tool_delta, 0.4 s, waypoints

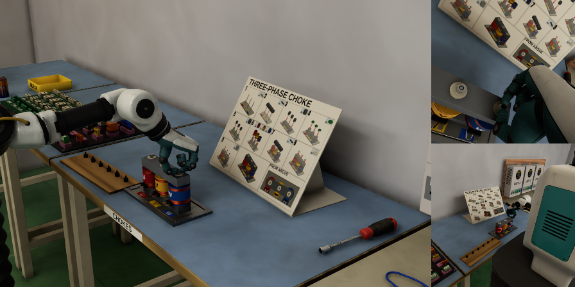R -93 563 1271, 0 100 0, 88 0 48, 0, tips 17 36 106, 19 56 108, 7 43 67, -10 40 59, -21 40 54. Base. Camera 663, 0 35 94, 100 1 0

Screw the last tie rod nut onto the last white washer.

R500497500500500594500t501504498i501494497m500501497r500501497l500501498 B500500500
